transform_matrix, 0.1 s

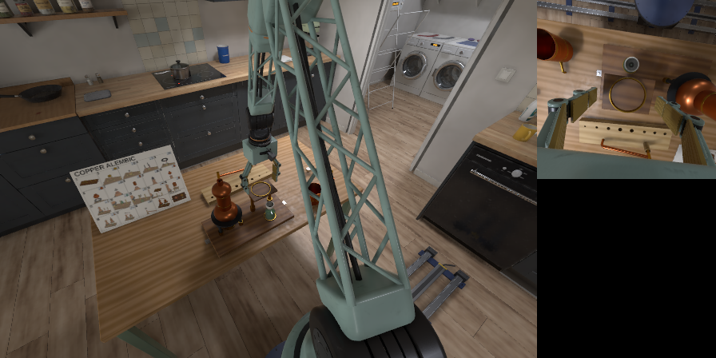R 695 -213 171, 1 0 -100, 1 100 0, 138. Base. Camera 50 165 898, 61 -40 -68, -54 -84 0
matrix: -1.000 0.005 0.006 0.695 0.005 1.000 -0.003 -0.213 -0.006 -0.003 -1.000 0.171; gripper: 0.138
base: 0.000 0.000 0.000

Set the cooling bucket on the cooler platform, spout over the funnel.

matrix: -0.998 0.060 -0.002 0.687 0.060 0.998 0.002 -0.235 0.002 0.001 -1.000 0.193; gripper: 0.100
